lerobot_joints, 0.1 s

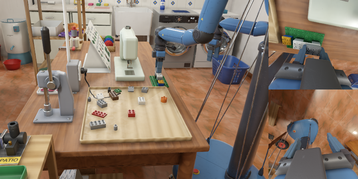R joints 2 -29 120 0 -91 -2, 251 -222 882, 0 0 -100, 0 -100 0, 94. L joints -18 7 79 0 -85 63, 453 97 829, 0 0 -100, 71 -70 0, 47. Torso joints 805. Base. Camera -330 1268 1353, 58 -69 -43, -76 -65 4
{"right_j1.pos": 2.2, "right_j2.pos": -29.4, "right_j3.pos": 120.5, "right_j4.pos": 0.0, "right_j5.pos": -91.1, "right_j6.pos": -2.2, "right_grip.pos": 100, "left_j1.pos": -17.7, "left_j2.pos": 6.7, "left_j3.pos": 78.6, "left_j4.pos": -0.1, "left_j5.pos": -85.4, "left_j6.pos": 63.1, "left_grip.pos": 50, "t1.pos": 805.4, "forward.pos": 0.0, "left.pos": 0.0, "turn_left.pos": 0.0}

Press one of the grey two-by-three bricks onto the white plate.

{"right_j1.pos": 2.2, "right_j2.pos": -29.4, "right_j3.pos": 120.7, "right_j4.pos": 0.0, "right_j5.pos": -91.3, "right_j6.pos": -2.2, "right_grip.pos": 100, "left_j1.pos": -17.6, "left_j2.pos": 6.7, "left_j3.pos": 78.8, "left_j4.pos": 0.1, "left_j5.pos": -85.9, "left_j6.pos": 63.0, "left_grip.pos": 60, "t1.pos": 804.7, "forward.pos": 0.1, "left.pos": 0.0, "turn_left.pos": 0.0}
